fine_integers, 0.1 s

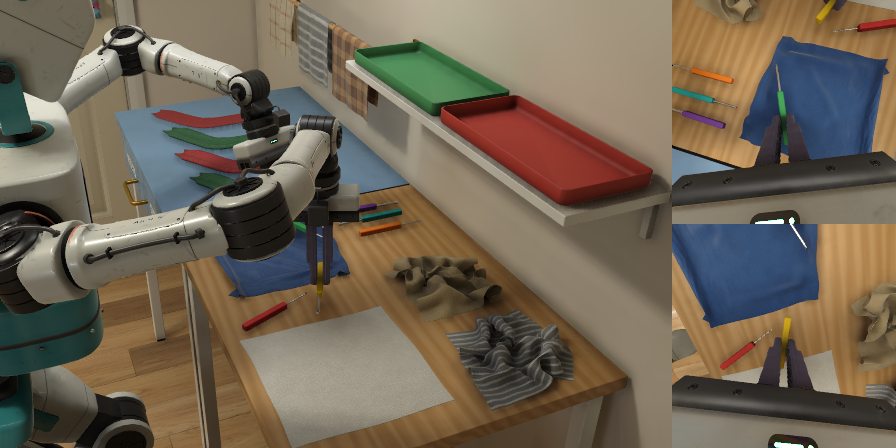R 493 -138 834, 1 0 -100, 91 -40 1, 10. L 520 90 826, 16 -34 -93, -92 -40 -1, 10. Base. Camera 96 -1138 1554, 34 80 -50, 92 -39 0
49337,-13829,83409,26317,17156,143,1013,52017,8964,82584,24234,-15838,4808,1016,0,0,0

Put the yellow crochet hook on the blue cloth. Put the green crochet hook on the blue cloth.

48152,-13326,83409,25119,18997,66,694,50805,8007,82187,22852,-17459,4412,707,-13,0,-4
